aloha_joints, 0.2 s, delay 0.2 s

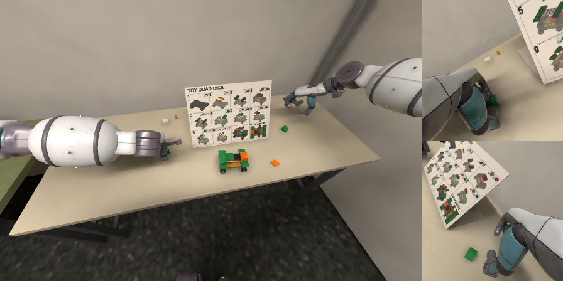R joints 121 54 -108 74 120 -45 -43, 860 -369 127, 0 -1 -100, 65 76 -1, 26, tips 24 26 133, 25 90 135, 9 54 92. L joints 107 64 -110 129 28 -79 109, 594 283 18, 1 -1 -100, -88 -47 -1, 13, tips 24 -34 133, 26 -80 136, 9 -54 82. Torso joints 419. Base. Head 6 51. Camera 218 8 606, 63 7 -77, 11 -99 0
[1.876, 1.109, -1.924, 2.253, 0.489, -1.383, 1.908, 0.11, 0.024, -0.034, 0.133, 0.026, -0.080, 0.136, 0.009, -0.054, 0.082, 2.108, 0.940, -1.879, 1.297, 2.097, -0.779, -0.752, 0.22, 0.024, 0.026, 0.133, 0.025, 0.090, 0.135, 0.009, 0.054, 0.092, 0.419, 0.000, 0.000, 0.000, 0.109, 0.885]

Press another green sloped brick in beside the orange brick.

[1.965, 1.137, -1.899, 2.310, 0.586, -1.428, 1.853, 0.00, 0.025, -0.047, 0.129, 0.028, -0.067, 0.129, 0.009, -0.055, 0.080, 2.110, 0.941, -1.879, 1.298, 2.097, -0.780, -0.752, 0.22, 0.025, 0.026, 0.134, 0.025, 0.090, 0.135, 0.009, 0.054, 0.093, 0.419, 0.000, 0.000, 0.000, 0.109, 0.885]
